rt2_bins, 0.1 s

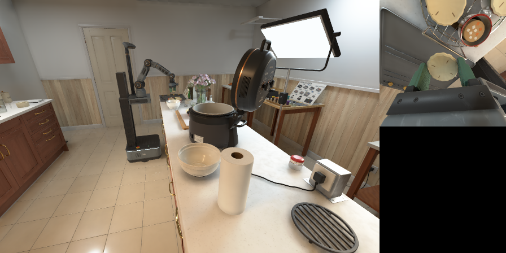R 484 -179 146, 1 0 -100, -75 -66 -1, 60. Base. Camera 204 -2320 545, 21 89 -40, 97 -24 -1

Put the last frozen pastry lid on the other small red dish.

0 119 112 130 128 127 118 97 128 128 128
